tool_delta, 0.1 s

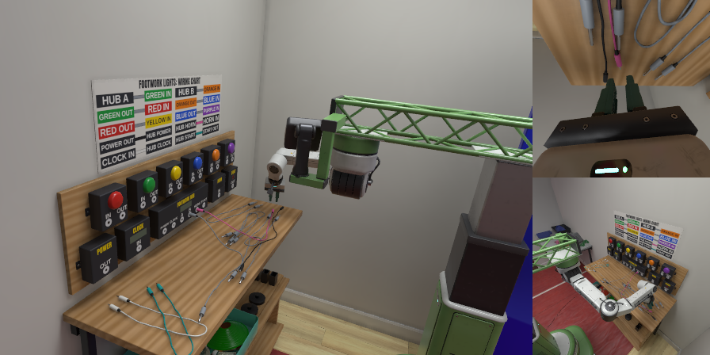R 95 673 1622, 3 91 42, -100 0 8, 20. Base. Camera 753, 3 33 94, 100 -9 0

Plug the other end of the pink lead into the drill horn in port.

R511500522500500500500
